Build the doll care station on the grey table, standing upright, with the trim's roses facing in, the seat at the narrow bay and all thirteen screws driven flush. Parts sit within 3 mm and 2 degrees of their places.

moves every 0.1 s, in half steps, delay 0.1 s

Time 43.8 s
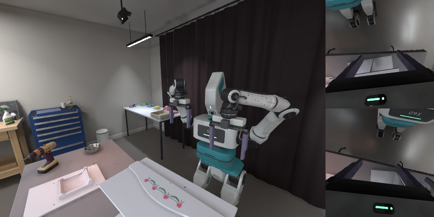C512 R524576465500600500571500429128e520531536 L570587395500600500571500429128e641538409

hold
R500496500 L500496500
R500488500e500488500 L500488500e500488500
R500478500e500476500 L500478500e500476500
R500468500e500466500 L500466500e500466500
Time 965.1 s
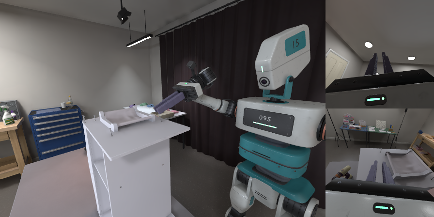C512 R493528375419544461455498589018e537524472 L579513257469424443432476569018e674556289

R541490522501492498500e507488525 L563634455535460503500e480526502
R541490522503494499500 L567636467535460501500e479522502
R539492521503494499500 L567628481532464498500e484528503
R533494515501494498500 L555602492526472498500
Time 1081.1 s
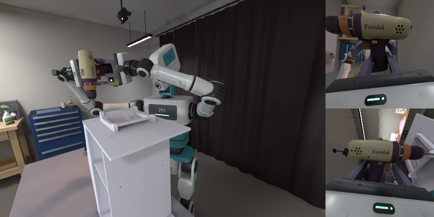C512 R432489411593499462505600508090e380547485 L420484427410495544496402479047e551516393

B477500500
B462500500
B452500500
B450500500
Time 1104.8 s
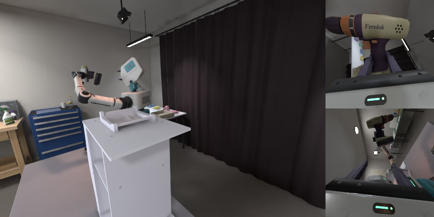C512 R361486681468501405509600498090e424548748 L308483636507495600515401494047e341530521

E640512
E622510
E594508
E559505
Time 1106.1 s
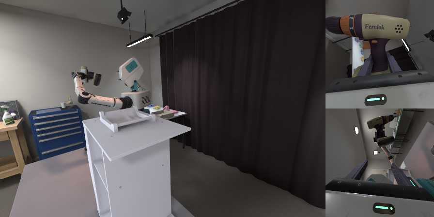C512 R361486681468501405509600497090e424548748 L307486634505495600517402494047e342532519

L474560431499488512500
L473570430498486513500
L476572433499488516500
L476572433499490516500
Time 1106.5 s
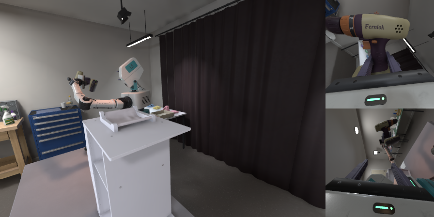C512 R361486681468501405509600498090e424548748 L300502619495496600526403497047e349541507

L476572433497488515500
L476572433497488515500
L475570434496488517500
L475572434494488515500
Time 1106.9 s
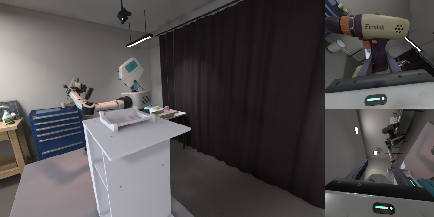C512 R361486681468501405509600498090e424548748 L293521602485496599537407502047e361551495

L474574436494488515500
L474576436495488518500
L472574435495486518500
L474574436493486517500
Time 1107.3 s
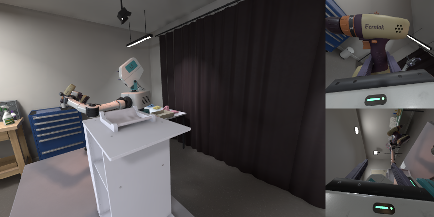C512 R361486681468501405509600498090e424548748 L286539587475497597547412510047e371552490

L474574439491486516500
L472574438491484516500
L471576436492482519500
L472576438490482518500
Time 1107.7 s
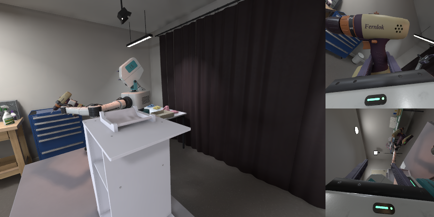C512 R361486681468501405509600498090e424548748 L281555575465499594553418519047e375552488

L472576438490482518500
L471574436488480518500
L470576438488480518500
L470576438486478517500
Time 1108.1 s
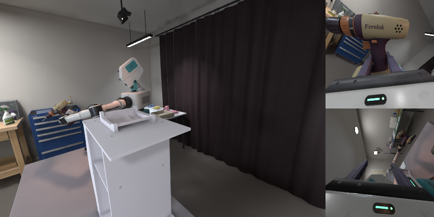C512 R361486681468501405509600498090e424548748 L273576558449500586560428535047e378553487

L470578438486476517500
L471576436484476516500
L470576438484476516500
L470576438483474515500
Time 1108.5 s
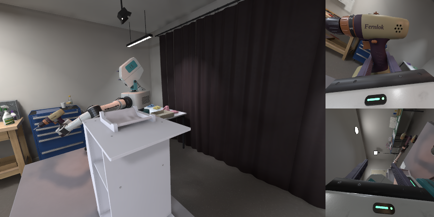C512 R361486681468501405509600498090e424548748 L266592546436502577559438551047e376554488

L468576437481472514500
L469576435480470515500
L469578435478470514500
L469578435478468511500e468520519
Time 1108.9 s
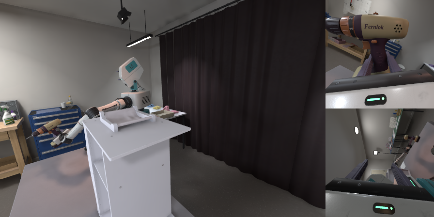C512 R361486681468501405509600498090e424548748 L258614530418504558550453573047e368560492

L469574435479466510500e461526525
L471570436477466509500
L474570439476468507500
L477560445478472507500
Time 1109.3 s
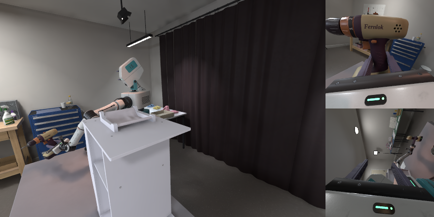C512 R361486681468501405509600498090e424548748 L252630517407506537533467588047e362565496

L479548452482474505500
L484534463486478503500
L490520472489484502500
L494504484492492502500
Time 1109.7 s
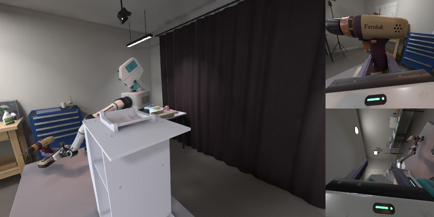C512 R361486680468501405509600498090e424548748 L248643507402507518516478596047e357576503

hold
hold
hold
hold
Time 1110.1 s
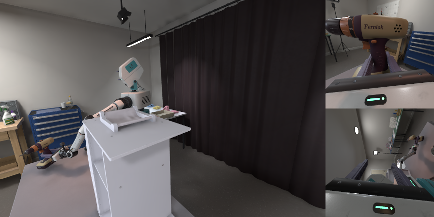C512 R361486680468501405509600498090e424548748 L247643506402508517515479597047e356576503

hold
L500490500
L497488501
L499488502
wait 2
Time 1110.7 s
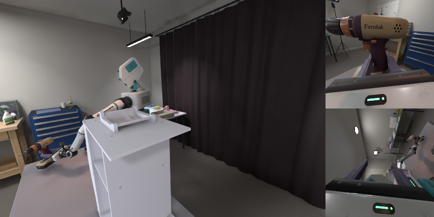C512 R361486680468501405509600498090e424548748 L247643507402508517515479597047e356576503

L503512499495502507500
L504532498495506511500
L506542502496506509500
L503530499495502507500
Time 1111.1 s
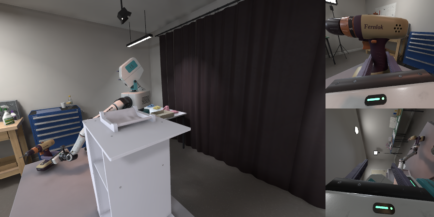C512 R361486680468501405509600498090e424548748 L247649506402503520519481596047e355583508

L501518498497500505500
L501508498
L501506498496500499500
hold
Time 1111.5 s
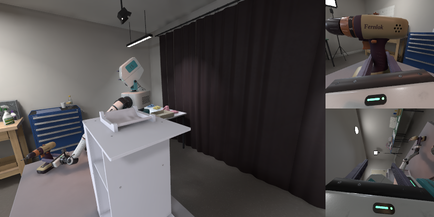C512 R361486681468501405509600498090e424548748 L248653506402500521520482596047e355595516

hold
L500496500499500502500
hold
hold
hold
